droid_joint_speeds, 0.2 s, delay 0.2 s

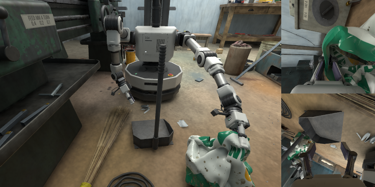R joints 115 0 117 125 -40 133, 514 -134 182, 32 52 -79, -90 -8 -43, 75. L joints 87 11 25 122 -24 -27, 927 347 302, 95 -15 -26, -29 -18 -94, 1. Torso joints 27. Camera 1303 -1 733, -85 -8 -52, -10 100 0

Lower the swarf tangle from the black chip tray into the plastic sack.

[0.00, 0.00, 0.00, 0.00, 0.00, 0.00, 0.22, 0.01, 0.02, 0.15, -0.05, -0.18, -0.07, 1.00, 0.000]
